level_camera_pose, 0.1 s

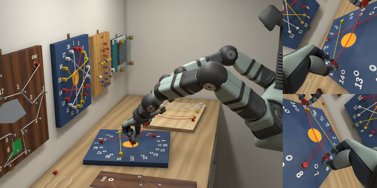R 16 575 1563, 0 100 1, -98 0 -22, 2, tips 12 29 104, 13 49 105, 6 38 52, -9 36 47. L -40 577 1369, 0 100 1, 81 1 -59, 2, tips 12 -28 104, 15 -48 106, 6 -38 53, -8 -36 47. Base. Camera 1482, 0 27 96, 100 1 0
R504644641500600501402500478002t500500500i500500500m500500500r500500500 L490644592500600501581501441002t500500500i500500500m500500500r500500500 B500500500

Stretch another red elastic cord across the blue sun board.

R504644641500600501402500478000t501514495i502487495 L490644592500600501581501441000t501486496i501515494
